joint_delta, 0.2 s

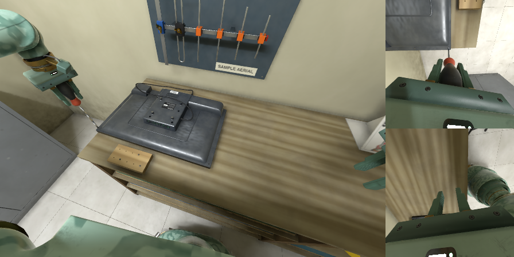R joints 101 81 -75 136 -123 124 102, 354 -329 968, 0 1 -100, -100 0 0, 30. L joints 114 75 -103 83 130 -111 -68, 485 523 919, -4 -2 -100, -93 36 3, 35. Torso joints 238. Base. Head 11 53. Camera 182 14 1263, 59 12 -80, 20 -98 0

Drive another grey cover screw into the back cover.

R500498499499499501501500 L468496530496491491206465 B500500500
